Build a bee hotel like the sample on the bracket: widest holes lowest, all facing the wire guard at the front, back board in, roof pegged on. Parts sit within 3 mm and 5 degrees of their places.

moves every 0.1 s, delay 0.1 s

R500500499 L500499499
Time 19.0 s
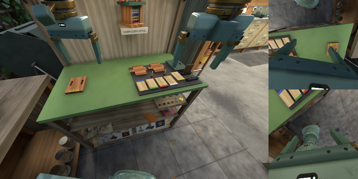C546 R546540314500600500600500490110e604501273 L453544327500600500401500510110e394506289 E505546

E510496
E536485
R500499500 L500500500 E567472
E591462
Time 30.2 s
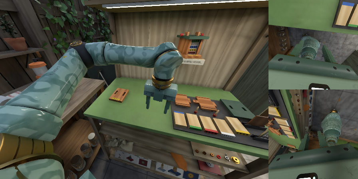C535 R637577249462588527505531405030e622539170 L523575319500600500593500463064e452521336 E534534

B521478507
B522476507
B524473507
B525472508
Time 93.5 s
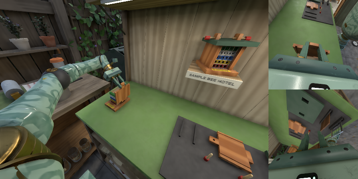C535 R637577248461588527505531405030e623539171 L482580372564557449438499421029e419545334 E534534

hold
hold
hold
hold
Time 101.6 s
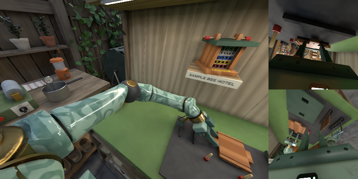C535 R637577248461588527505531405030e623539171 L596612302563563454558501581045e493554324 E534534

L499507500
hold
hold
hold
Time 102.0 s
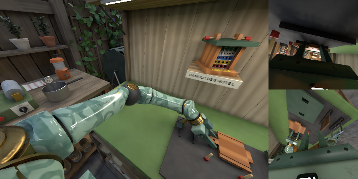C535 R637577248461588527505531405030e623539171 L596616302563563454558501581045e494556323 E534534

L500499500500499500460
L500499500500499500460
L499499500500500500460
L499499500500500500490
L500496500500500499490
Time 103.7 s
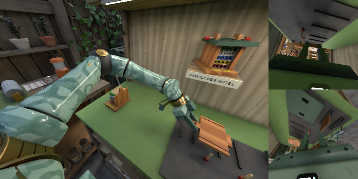C535 R637577248461588527505531405030e623539171 L565591310558571460557500582029e466526335 E534534

L448479530506501509500
L449479533507501510500
L450479535508500511500
L451478536509500512500
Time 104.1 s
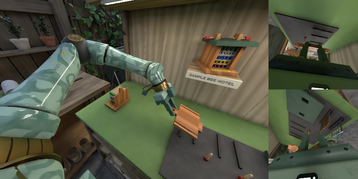C535 R637577248461588527505531405030e623539171 L543582323548581467558499581029e448515334 E534534

L451478537509501513500e476487492
L451478538510501515500e478495495
L451479539511500515500e481497496
L451478538511500516500e484496495
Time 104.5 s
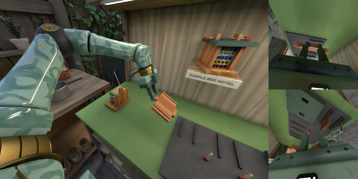C535 R637577248461588527505531405030e623539171 L523573339532592478559498581029e437510330 E534534

L450477538512500517500e489495495
L449477539512500518500e492494495
L449477540513501519500e495493495
L449476540514501520500e496494495
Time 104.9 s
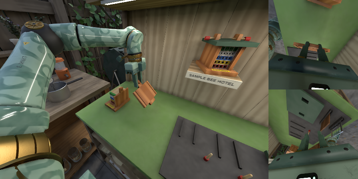C535 R637578249461588527505531405030e623539171 L502564355510599495560498580029e431508328 E534534

L449476539515500520500e497496497
L449475539515500521500e498495497
L448474539515500523500e500495497
L450477537515500523500e501495497
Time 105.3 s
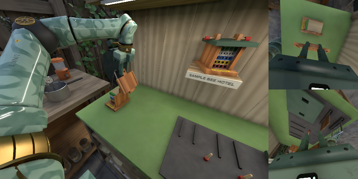C535 R637578249461588527505531405030e623539171 L481554372482597516561498579029e429506327 E534534

L455484535515500521500
L463497529512500518500
L474513520509500513500
L484528512506500508500
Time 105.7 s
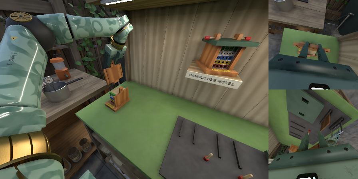C535 R637577248461588527505531405030e623539171 L463548387456583534562500579029e428504325 E534534

L493537505502500504500
L498540501
L500541500
L500541499
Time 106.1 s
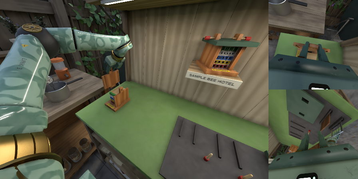C535 R637577248461588527505531405030e623539171 L459563390450578538562501579029e427511329 E534534

L500540499
L500534500
L500524500
L500513499
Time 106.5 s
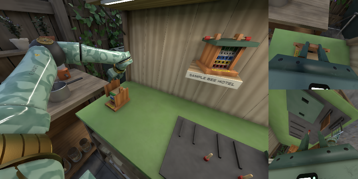C535 R637577248462588527505531405030e623539171 L459579390450578538562501579029e426519332 E534534

L499505499
hold
hold
hold
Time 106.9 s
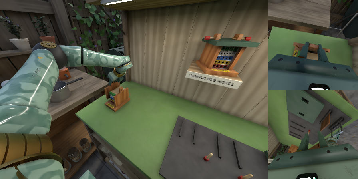C535 R637577248461588527505531405030e623539171 L459583390450578538562501579029e426521333 E534534

hold
hold
L500499499
hold
L500499499
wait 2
L503501497
L506504495
L506505495500500501500
L504505496
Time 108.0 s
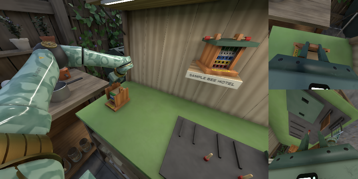C535 R637577248462588527505531405030e623539171 L460584389450578538562501579029e427521333 E534534

hold
hold
hold
L500502500
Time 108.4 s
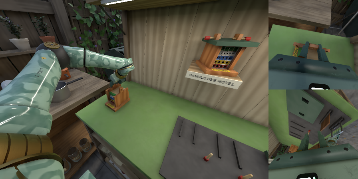C535 R637577248462588527505531405030e623539171 L461585388450578538562501579029e428522333 E534534

L500506500
L500508500
L499508499
L499508499
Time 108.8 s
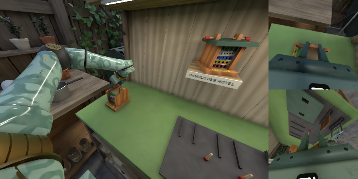C535 R637577248461588527505531405030e623539171 L461588388450578538562501579029e428523334 E534534

L499506500500500499500
L500503500
hold
hold
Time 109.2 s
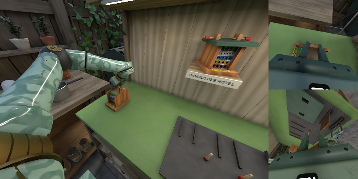C535 R637577248462588527505531405030e623539171 L461590388450578538562501579029e428524334 E534534

hold
L499501499500500500512
hold
hold
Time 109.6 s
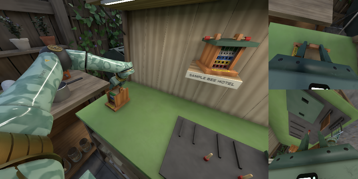C535 R637577248461588527505531405030e623539171 L461590388450578538562501579041e428524334 E534534

L500500500
L500496500
L500490500
L500481499
L501471498500499499500
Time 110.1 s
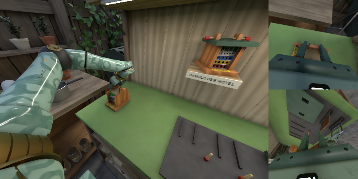C535 R637577248461588527505531405030e623539171 L461589388450578538562501579041e428524334 E534534

L506470494
L514479487499498497500
L524491478499496495500
L534499470499495493500
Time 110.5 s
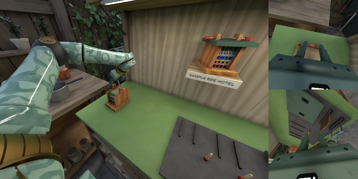C535 R637577248462588527505531405030e623539171 L464578385451579537560500580041e428518332 E534534

L542503463498494491500
L545504459498493490500
L547505458498493490500
L547506458497493490500
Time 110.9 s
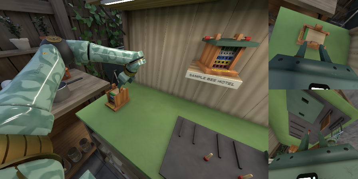C535 R637577248462588527505531405030e623539171 L481578370458585532553494585041e435518334 E534534

L547506458497492490500
L547505458497492490500
L548505457497492490500
L547505457496492491500
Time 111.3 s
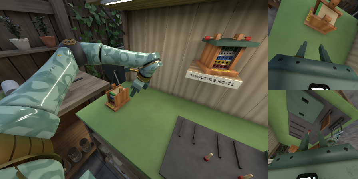C535 R637577248462588527506531405030e623539171 L500581353467591525542491590041e447520335 E534534

L547505458496492491500
L547505458496492490500
L548505457496492490500
L547505457496492491500
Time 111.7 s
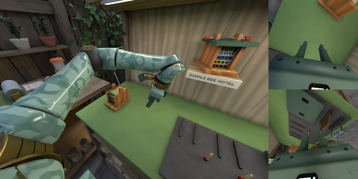C535 R637577248462588527506531405030e623539171 L520582335477596517530490595041e462526336 E534534

L548504457495492491500
L548504458495492491500
L547505458495492491500
L547505457495492492500
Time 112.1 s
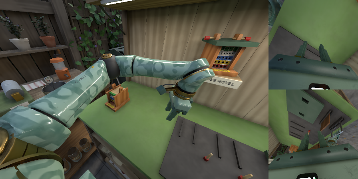C535 R637577248462588527506531405030e623539171 L540584317487599509518494598041e478532332 E534534

L545504460495492492500
L541503464496493493500
L531503472497494494500
L521502481498496495500
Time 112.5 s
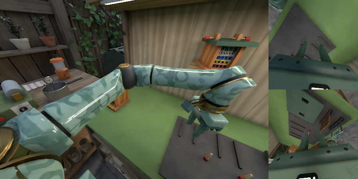C535 R637577248462588527505531405030e622539171 L559586300496600501506499600041e493538324 E534534

L511501490498498497500
hold
L501500499
L500500500
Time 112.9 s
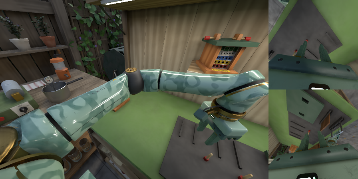C535 R637577248462588527505531405030e623539171 L565586295500600498502502600041e498540321 E534534

hold
hold
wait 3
B500499497
B501497488
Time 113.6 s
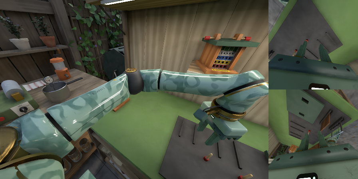C535 R637577248461588527505531405030e623539171 L565586295500600498502502600041e498540321 E534534

L500500500 B503493474
B504488460
B504484448
B505481438
